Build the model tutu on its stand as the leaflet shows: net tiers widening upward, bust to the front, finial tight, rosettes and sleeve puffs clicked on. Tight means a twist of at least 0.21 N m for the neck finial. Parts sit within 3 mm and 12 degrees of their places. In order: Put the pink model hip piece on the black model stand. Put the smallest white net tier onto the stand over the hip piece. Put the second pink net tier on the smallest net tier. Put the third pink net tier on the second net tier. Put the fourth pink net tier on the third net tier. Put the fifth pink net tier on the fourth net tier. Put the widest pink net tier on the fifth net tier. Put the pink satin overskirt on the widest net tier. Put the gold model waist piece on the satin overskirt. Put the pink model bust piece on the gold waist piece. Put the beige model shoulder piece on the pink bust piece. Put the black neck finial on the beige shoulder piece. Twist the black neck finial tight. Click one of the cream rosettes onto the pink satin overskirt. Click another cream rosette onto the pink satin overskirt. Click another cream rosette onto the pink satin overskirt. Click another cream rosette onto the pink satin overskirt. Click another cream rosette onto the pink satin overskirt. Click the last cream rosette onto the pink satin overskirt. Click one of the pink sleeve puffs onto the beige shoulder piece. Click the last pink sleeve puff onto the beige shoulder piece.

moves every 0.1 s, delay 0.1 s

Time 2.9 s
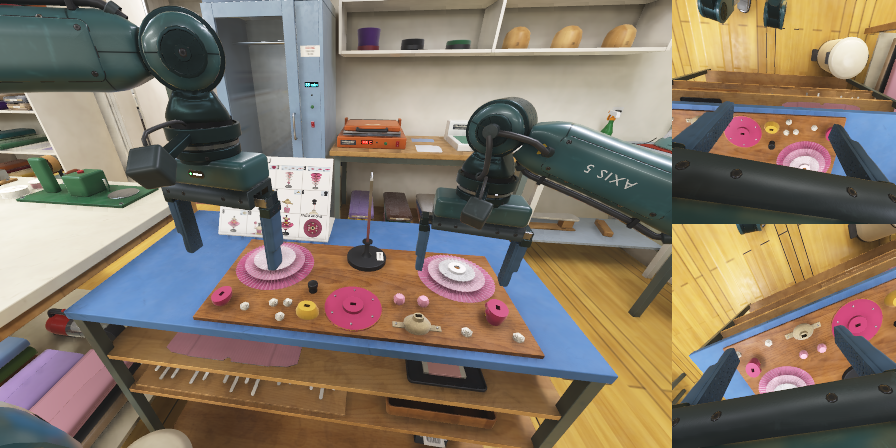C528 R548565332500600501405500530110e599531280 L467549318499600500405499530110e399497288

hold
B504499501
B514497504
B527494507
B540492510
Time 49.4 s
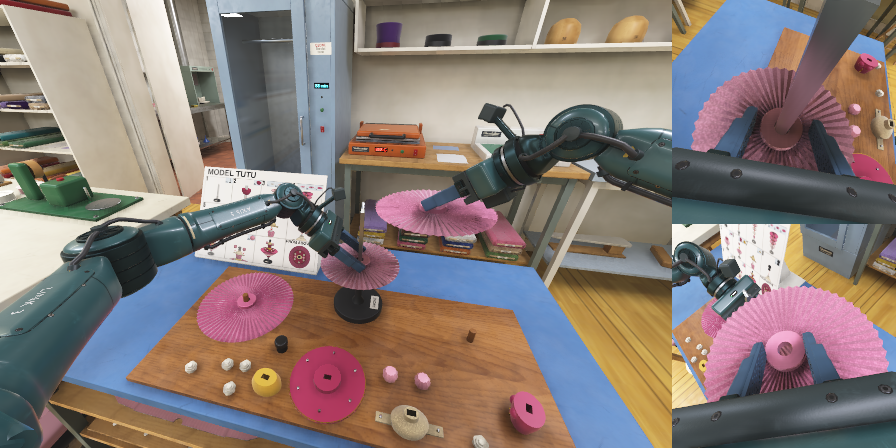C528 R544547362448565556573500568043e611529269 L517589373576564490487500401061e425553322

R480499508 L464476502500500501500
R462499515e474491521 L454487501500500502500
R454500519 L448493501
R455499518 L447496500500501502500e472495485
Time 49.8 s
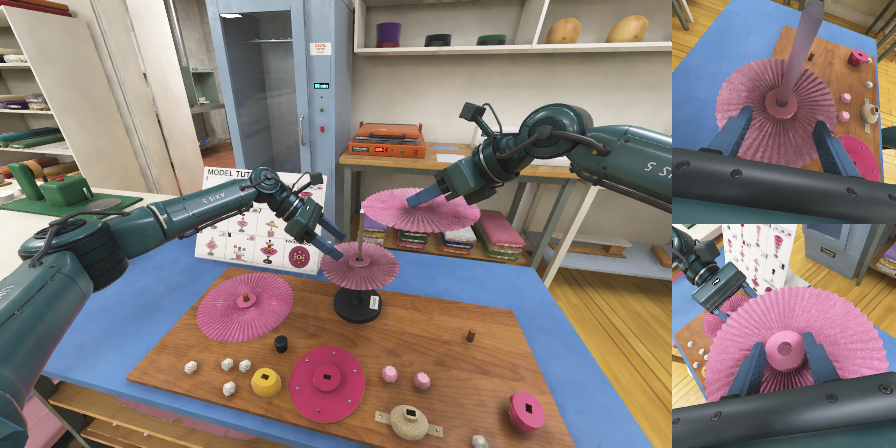C528 R533547367448565556573500568043e601526277 L499580374575565491488500401070e412548317

R455499518 L447497500e475492486
R458499517 L447497500500500502500e476494485
R472502512 L446498500500500502500
R489504506 L447497500500500502500
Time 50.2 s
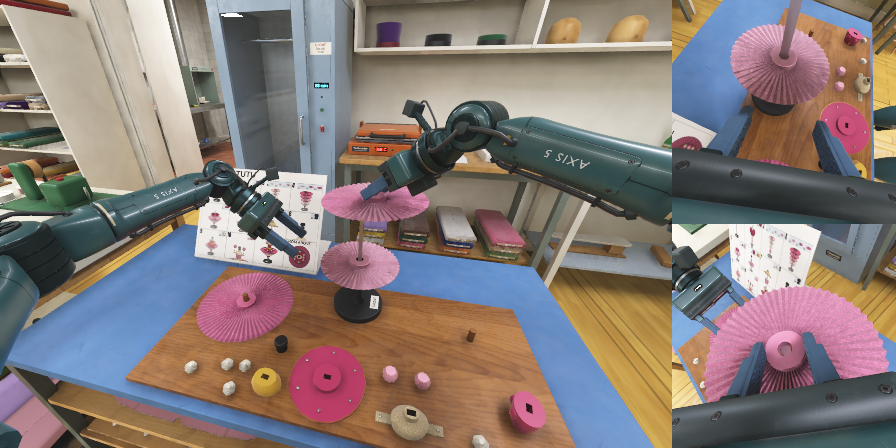C528 R514547374448565556573500568043e587525285 L476579374574567491488500401070e401546310

R499509502 L448497500500500502500
R501513500 L447497500500500503500
R500516500 L446497500
R500520500 L451497500500501502500
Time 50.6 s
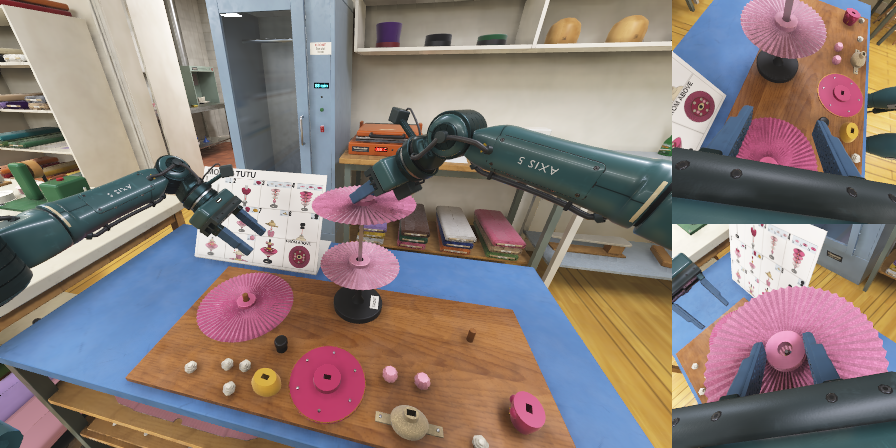C528 R513552375448565556573500568043e587527285 L452578374571570491488500401070e395545305

R501529500 L471498500
R501537500 L491500500
R501540500
R500541499
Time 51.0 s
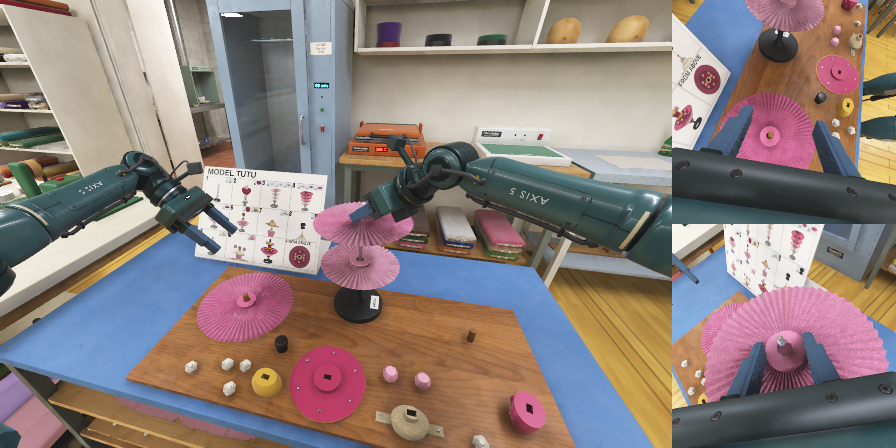C528 R513565375448565556573500568043e588535286 L441577374570570491487500401070e394545305

R500541499
R500539500
R500528500
R500516500
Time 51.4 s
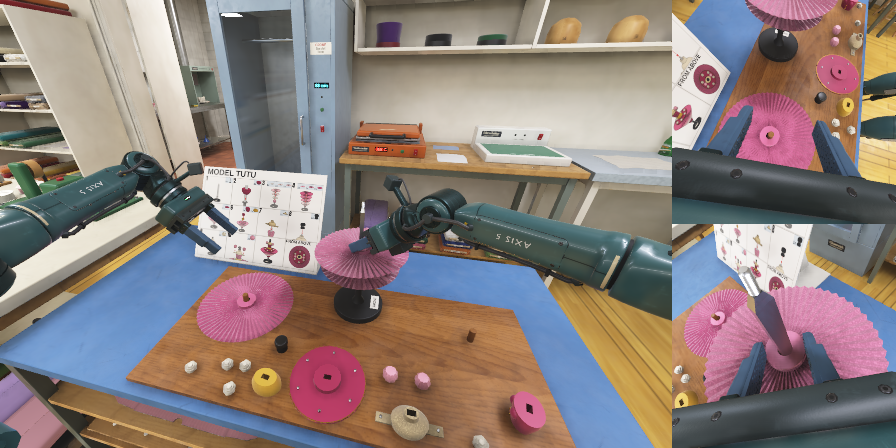C528 R513581375448565556573500568043e589541286 L441577374570571491487500401070e394545305

R500509500
R500506500
R500505499
R501505499
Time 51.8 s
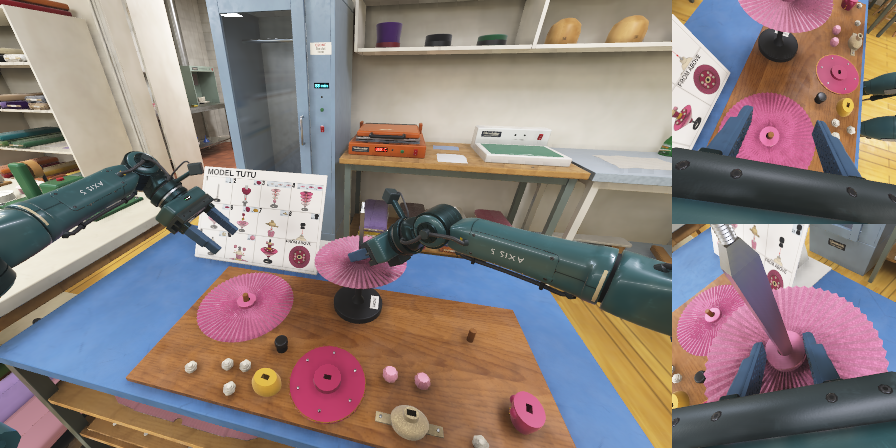C528 R513586376448564557573500568043e589544286 L441577374570571491487500401070e394545305

hold
hold
hold
hold
L500500501
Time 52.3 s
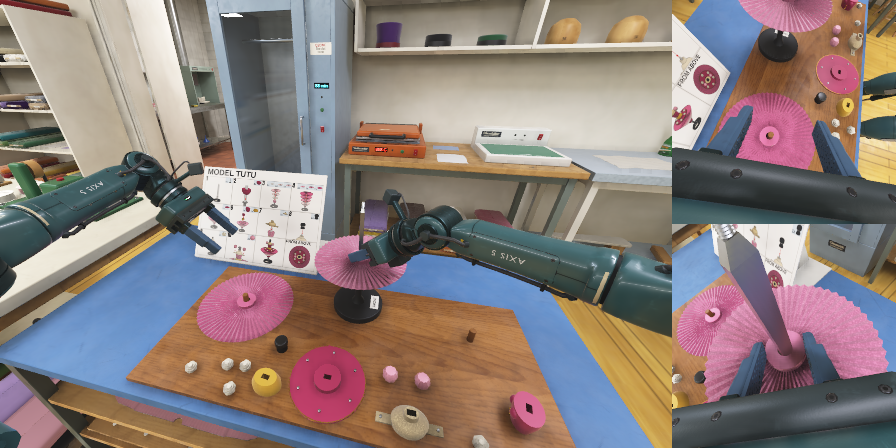C528 R513586376447563557573500568043e589544286 L441577374570570491487500401070e394545305

hold
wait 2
R500504500499500499518 L498518501500500499500
L497536502500500498500
R500503500 L497543503500500497500
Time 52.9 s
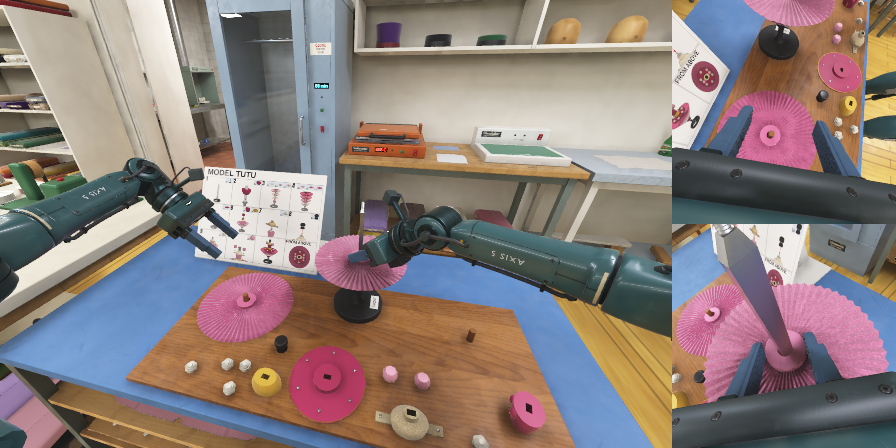C528 R513586375448564557573500568054e589544286 L440585375571569491487500401070e395547305

R501498498 L497542502500500497500
R507486492 L497541502500499498500
R509473483500500500511e519479491 L498541502500499498500e508512505
R501472470500498500500e521475488 L498542501500500497500e512515506
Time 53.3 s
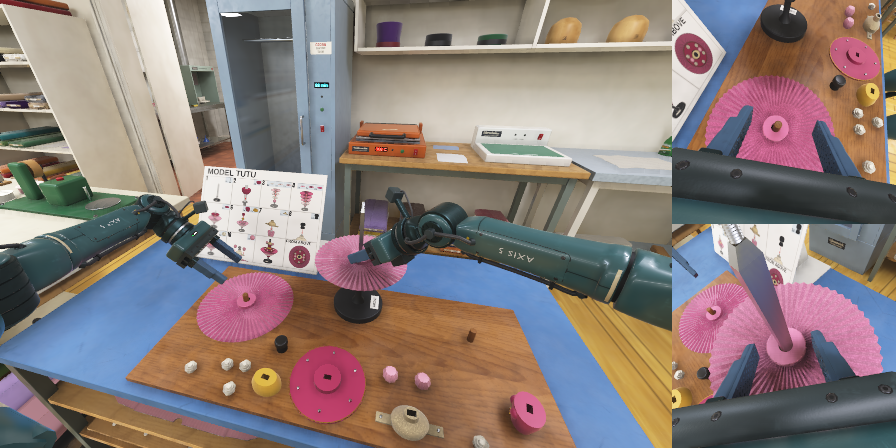C528 R515580371448564556573500568070e593540284 L439604376575566491488500401070e398554306

R490480459500496500500 L497538501500500498500
R483486454499496500500 L498524500
R481489451499496500500 L500507500500500500500
R480495450500493500500
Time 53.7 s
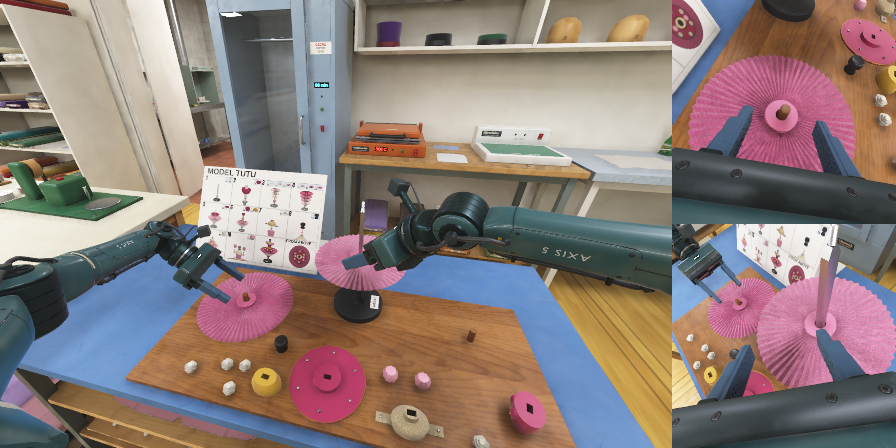C528 R510573352445564553569500572072e601531279 L439614376576564490487500401070e402559309

R480504452500490500500
R483519458499486500500e507507496
R487533466499483500500e506516498
R492543476500482501500e504528500
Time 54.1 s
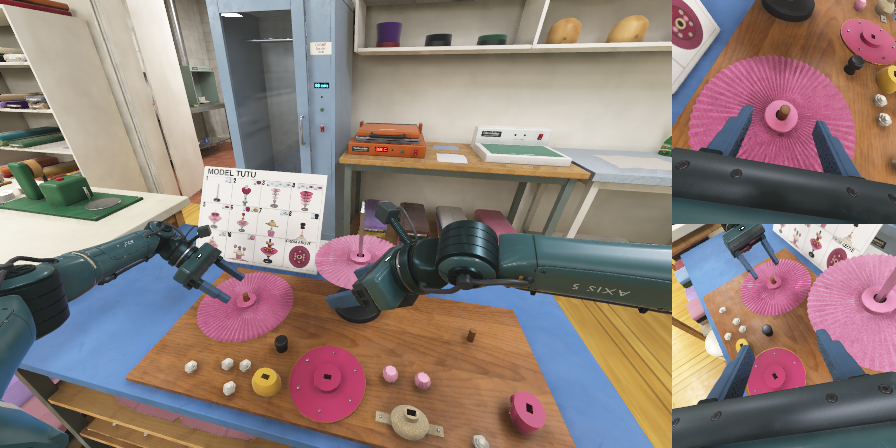C528 R503581333436565541554500584072e604534277 L439614376576564490487500401070e402559309

R496548484500482501500
R498550488499482500500
R499551490500481500500
R498550490500481500500
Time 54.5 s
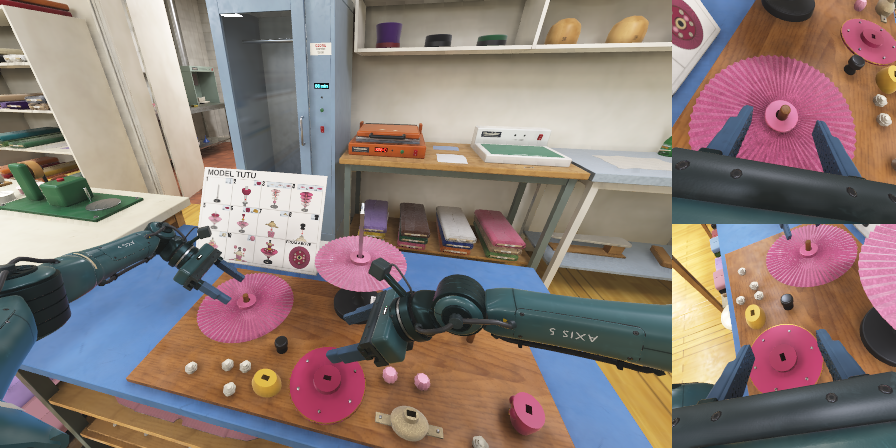C528 R501603328427564522529500596072e604552276 L439615376576564490487500401070e402560309

R499547490500482500500
R499528494501489500500
hold
hold
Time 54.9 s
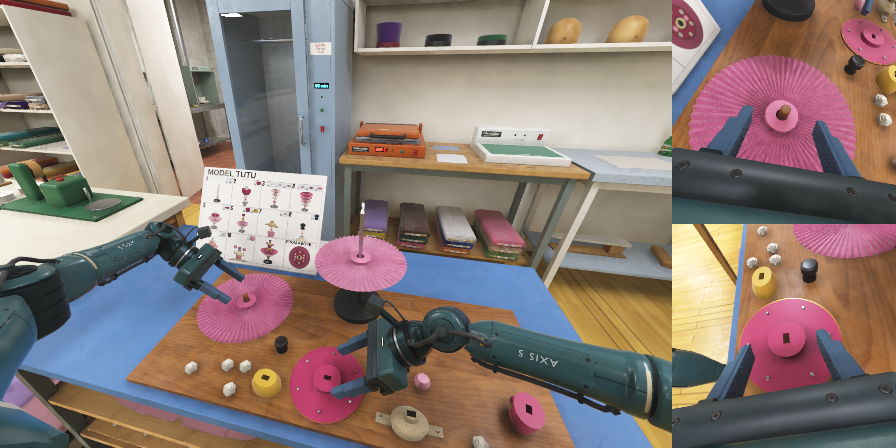C528 R501616325424564509512500599072e601565275 L439615376576564490487500401070e402559309

hold
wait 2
R501500501
hold
hold
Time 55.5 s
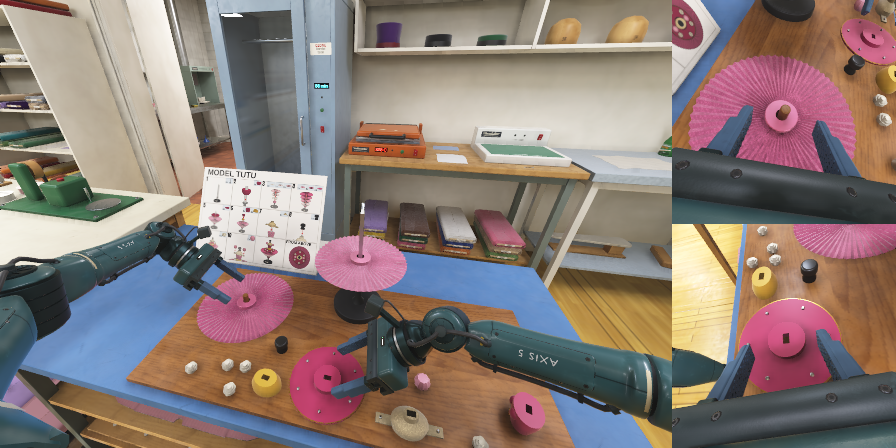C528 R501616325424564510512500599072e601564275 L439615376576564490487500401070e402559309

hold
L506506500
L512512499
L515515499
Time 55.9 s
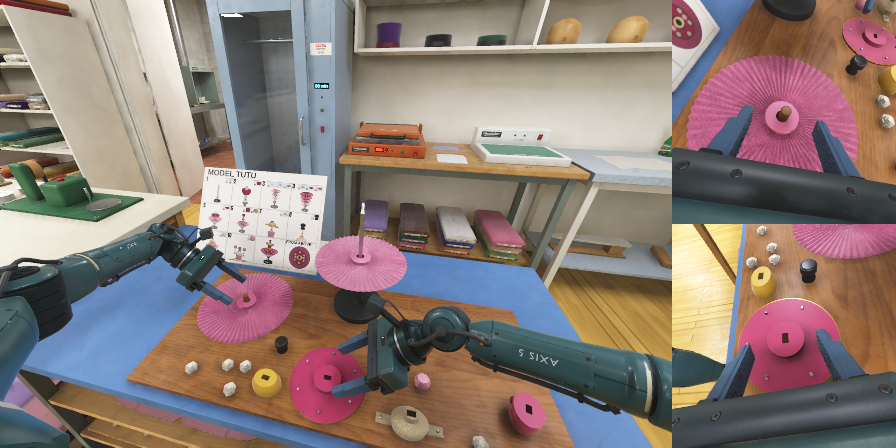C528 R501616325424564510512500599072e601564275 L441617376576564490487500401070e403561309

L514514499
L509512499
L504511499
L501506500
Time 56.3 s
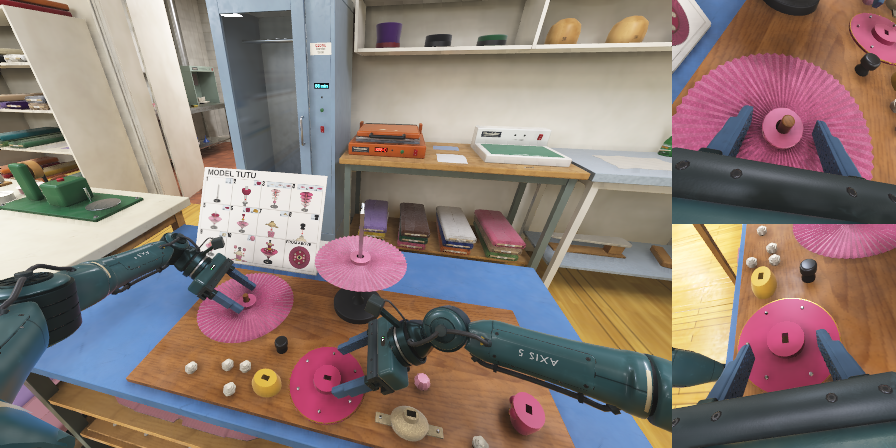C528 R501616325424564510512500599072e601564275 L446623376576564490487500401070e404563309

hold
hold
L500501500500500500460
L500501500500500500460
L500501499500500500460
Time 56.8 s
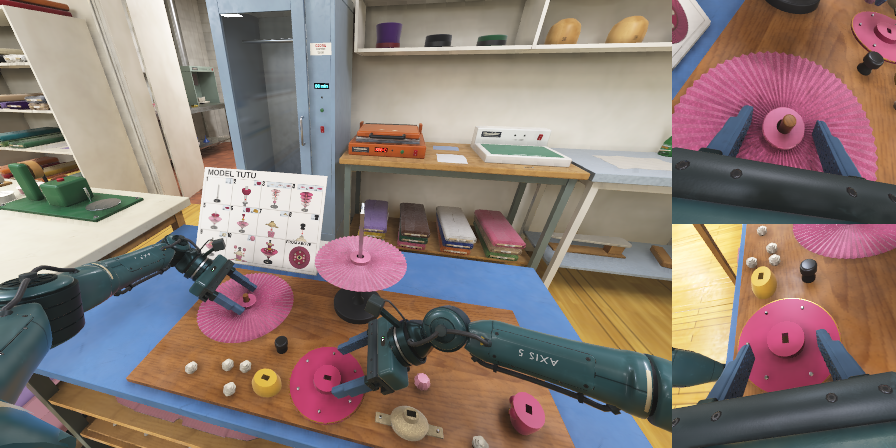C528 R501616325424564510512500599072e601564275 L446623376576564491487501401064e405564310

L499501499499500500460
L500501500499500500460
L500501501500500501490
R500500501 L500499501500500501490
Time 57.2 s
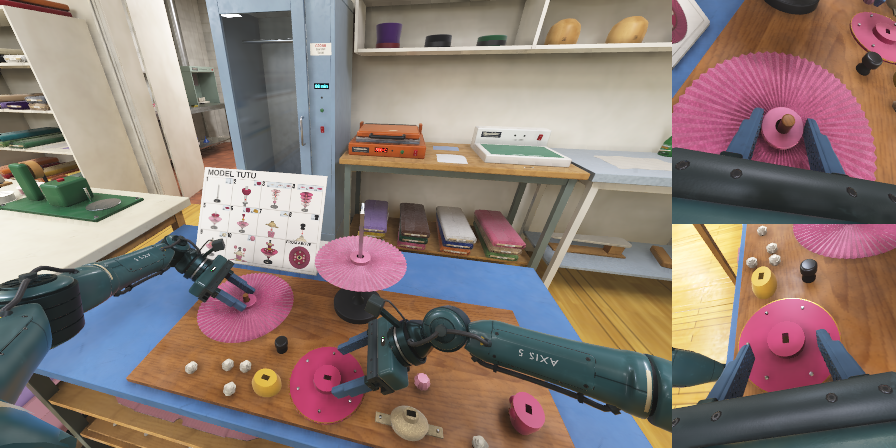C528 R501616325424564510512500599072e601564275 L446623376576564490487500401047e404564310

L500485501500500500490
L500468501
L502459502
L506458502
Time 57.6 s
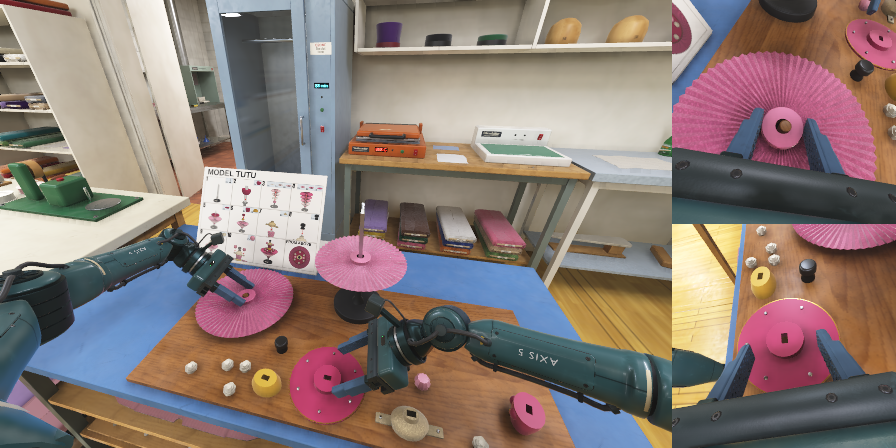C528 R501616325424564510512500599072e601564275 L446614375576564490487500401047e400558308

L513457501
L519456500
L523456500
L523456501
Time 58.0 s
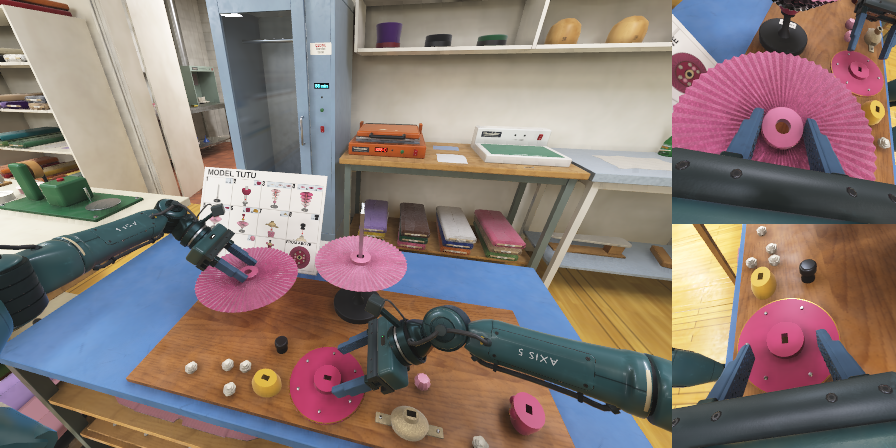C528 R501616325424564510512500599072e601564275 L452595376576564491487500401047e398552307

L523456501
L523457500
L523456500499500499500
L523457501
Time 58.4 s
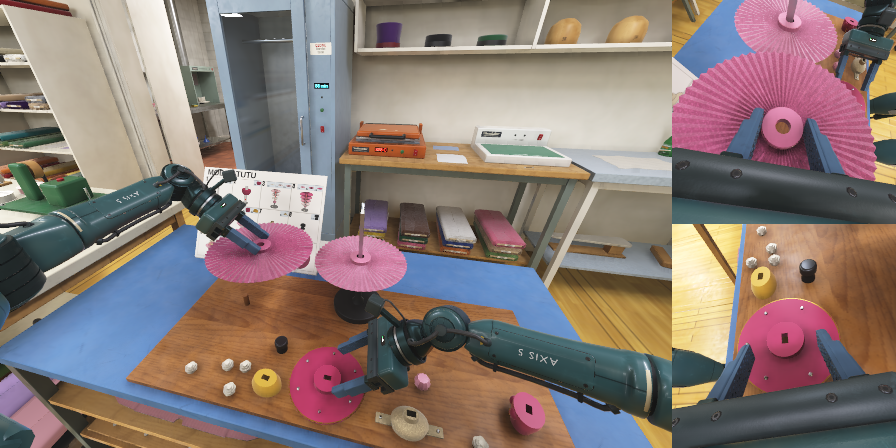C528 R501616325424564510512500599072e601564275 L462576376576564491487500401047e400546309

Re501500500 L523456501e511482508
L523456500
L523456500
L522459501
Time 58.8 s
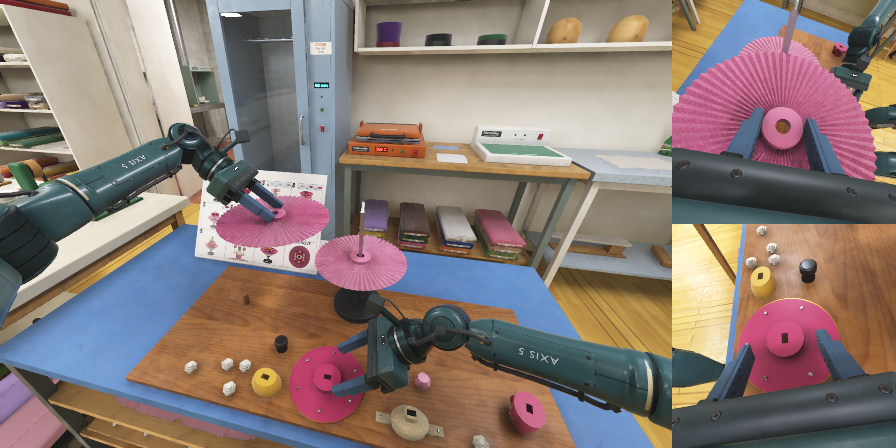C528 R501615325424564510512500599072e601564275 L472556376576564490487500401047e405538313

L513475500
L504493500
L500500500500500499500
hold
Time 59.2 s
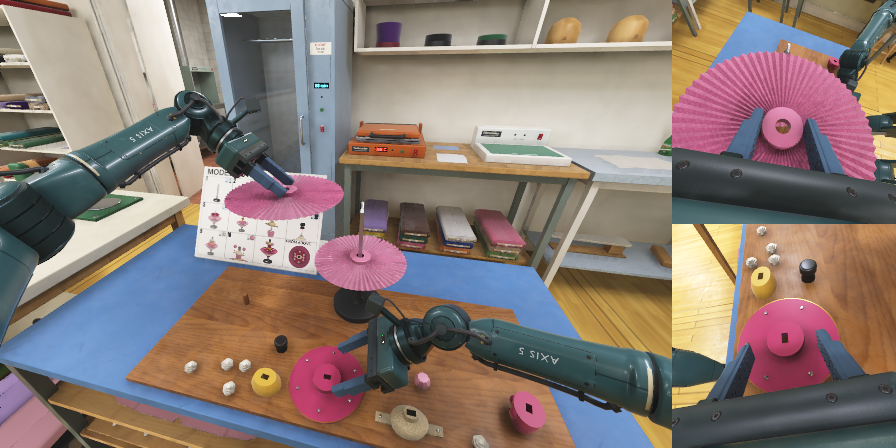C528 R501615325424564510512500599072e601564275 L477547376576564490488500401047e408535315

L503500500
L518500499
L535501498
L544501498
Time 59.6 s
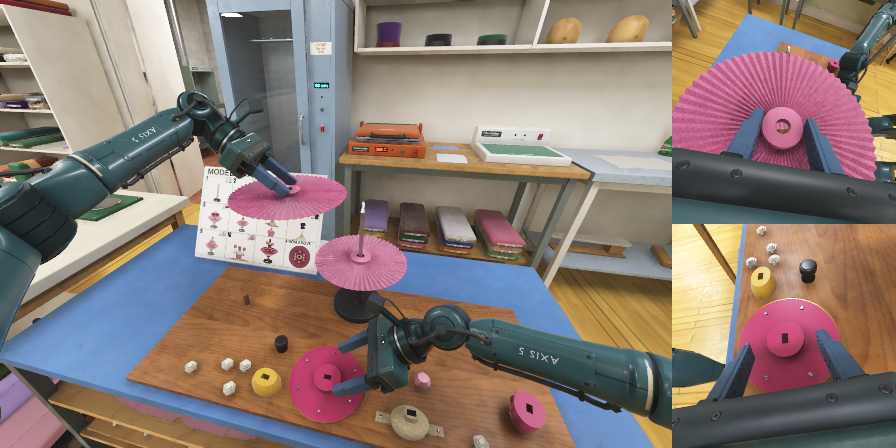C528 R501615325424564510512500599072e602564275 L483547375576564490488500401047e411535317

L544500498
L542500497
L542500497e521495508
L543500498
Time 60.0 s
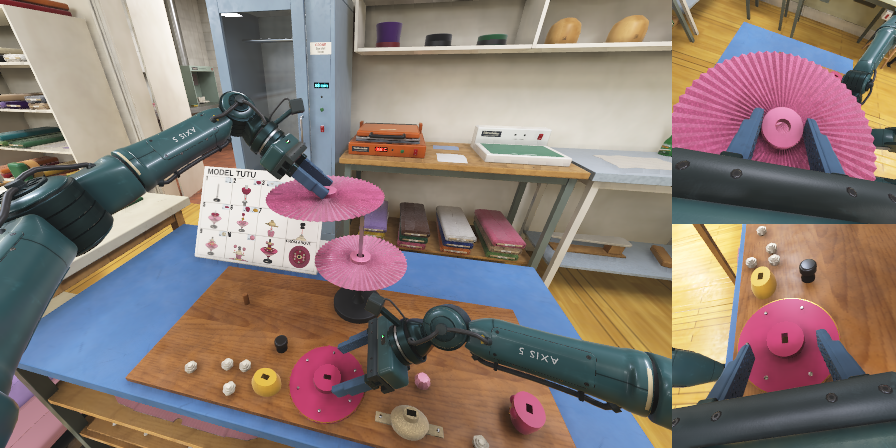C528 R501616325424564510512500599072e601564275 L502547374576564490487500401047e420534321

L541500498
L526503498
L511505499
L502508500
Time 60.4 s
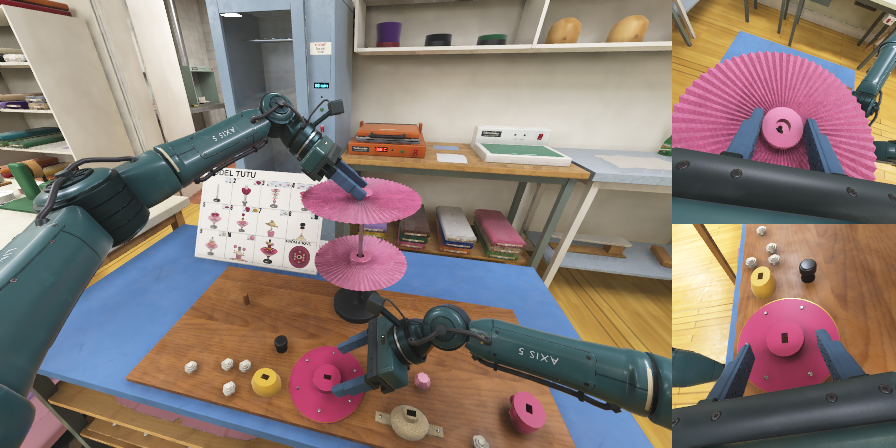C528 R501616325424564510512500599072e601564275 L516548373576564490488500401047e427534323

L500513500
L500516500
L500520500
L499526500
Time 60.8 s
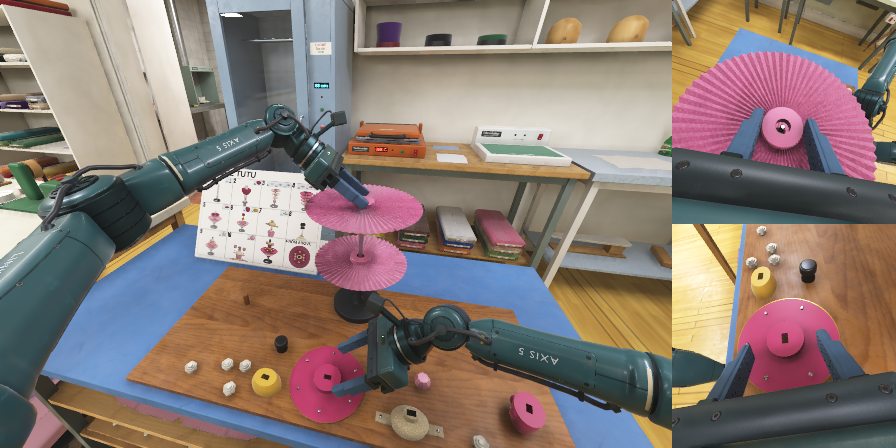C528 R501616325424564510512500599072e601564275 L517554373576564490487500401047e426537323

L499533500
L499536500
L500537500
L500537500
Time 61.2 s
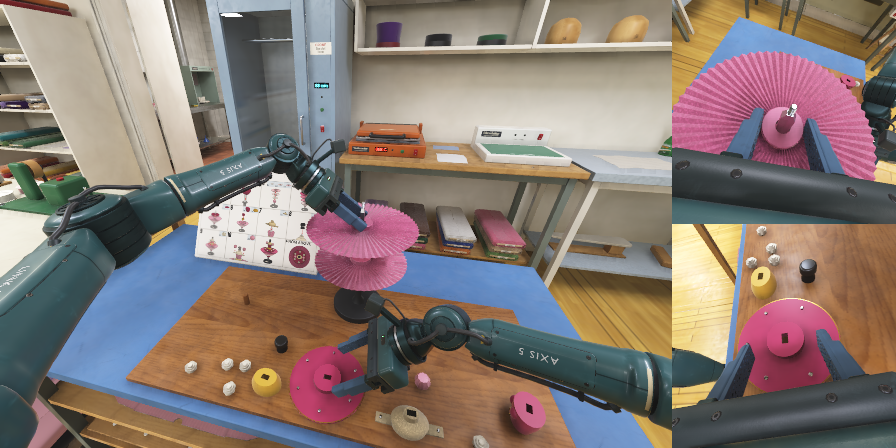C528 R501616325424564510512500599072e601564275 L516567373576564490487500401047e425543323

L500534500
L500525500e499507499
L500516500e499503499
L499510500
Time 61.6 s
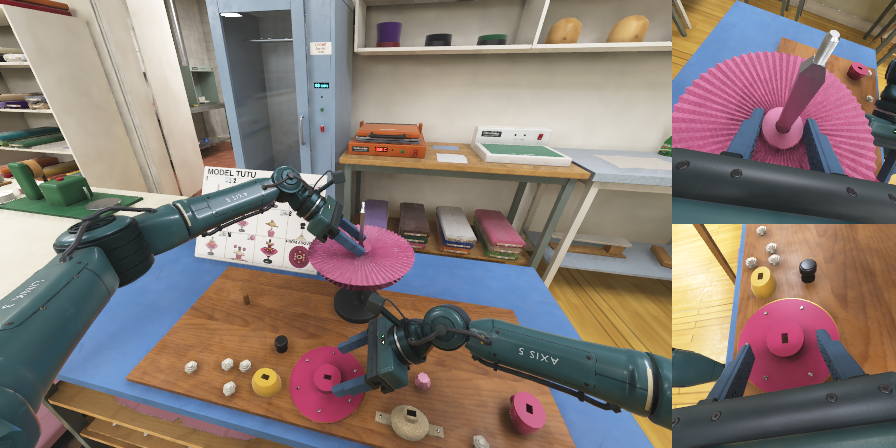C528 R501616325424564510512500599072e601564275 L517582373577564490487500401047e424549322

L499508500500500501500
hold
hold
hold
